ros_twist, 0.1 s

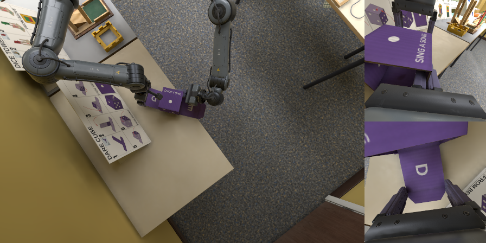R 442 -221 789, -2 -2 -100, 73 -68 0, 90. L 503 -84 787, -63 -68 -36, -73 68 0, 6. Base. Camera 745 -188 1824, -9 6 -99, 49 87 1

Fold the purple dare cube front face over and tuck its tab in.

right_twist: {linear: {x: 0.052, y: 0.048, z: 0.077}, angular: {x: -0.83, y: 0.77, z: 0.00}}
right_gripper: {position: 0.085}
left_twist: {linear: {x: 0.000, y: 0.000, z: 0.000}, angular: {x: 0.00, y: 0.00, z: 0.00}}
left_gripper: {position: 0.000}
cmd_vel: {linear: {x: 0.000, y: 0.000}, angular: {z: 0.00}}
